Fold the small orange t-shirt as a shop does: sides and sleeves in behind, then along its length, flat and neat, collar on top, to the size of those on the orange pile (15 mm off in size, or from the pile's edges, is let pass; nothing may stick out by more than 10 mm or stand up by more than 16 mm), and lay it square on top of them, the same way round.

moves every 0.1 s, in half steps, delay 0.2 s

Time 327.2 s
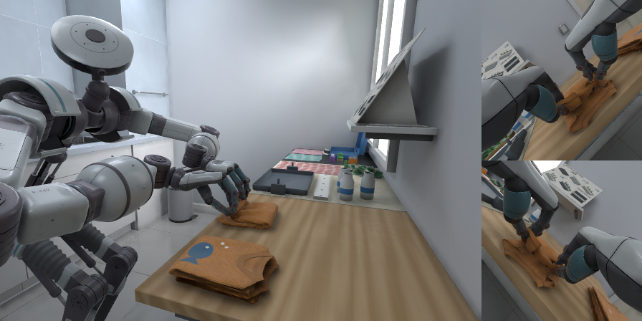C511 R490579452558581490582443509000t522546653i531565656m506563654e399547345 L498578482554581477437557553000t522449651i527429655m507432653e452543625

R523476491503498509500 L523476494502500508500
R527470492505498511500 L527472492502500511500e518462491
R531466490505500511500 L533468491504500512500e522456486
R536462491503500509500 L536464491505500511500e522456486
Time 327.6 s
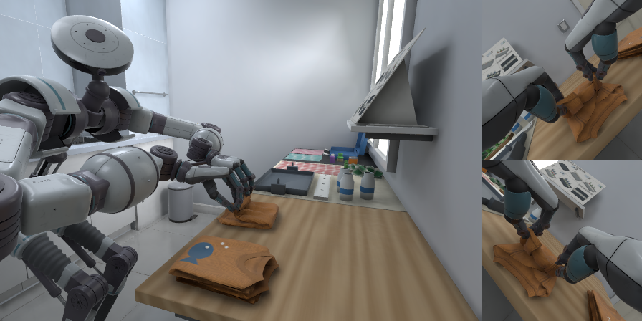C511 R494574451553585491585448509000t522546653i531565656m506563654e400543344 L502574480549584478434553554000t522449651i527429655m507432653e455539623

R537462489503500509500 L537462489503500509500e520460485
R541460487503500509500 L541458490502500508500
R542460488503500509500 L542456488503500509500
R542460488503500509500e519466504 L542458488503500509500
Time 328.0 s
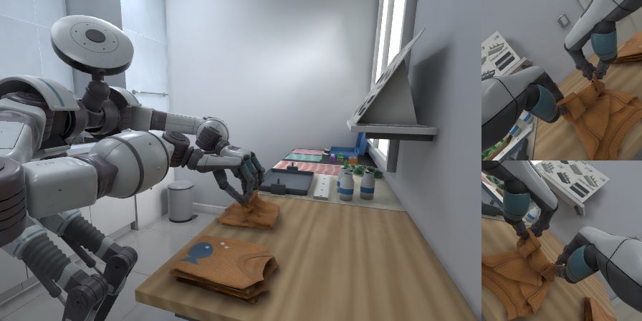C511 R501567449546588493589454508000t522546653i531565656m506563654e404537344 L510567478543588480430546555000t522449651i527429655m507432653e459530620

R542460488503500509500 L542460488502500511500
R542462488503500509500 L544464489502498511500e518464478
R542466488503500509500 L544466489503498509500e516462480
R542470488503500509500 L541470490502500508500e515468479
